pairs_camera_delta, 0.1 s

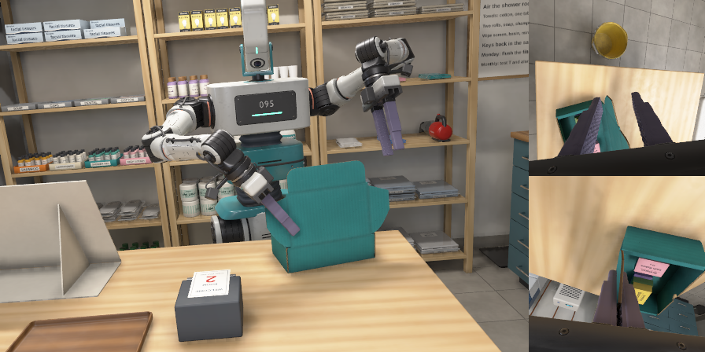R 66 123 1130, 64 73 24, -24 -11 97, 2. L 316 -69 1190, 18 97 -17, 21 -21 -96, 46. Base. Camera 497, -7 -97 -23

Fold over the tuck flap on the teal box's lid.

R: position x=-2 y=-1 z=+10 rotation rx=-3.9 ry=+1.0 rz=-0.9 grip=-2 | L: position x=+0 y=+0 z=+0 | base forward=+0 left=+0 turn_left=+0.0
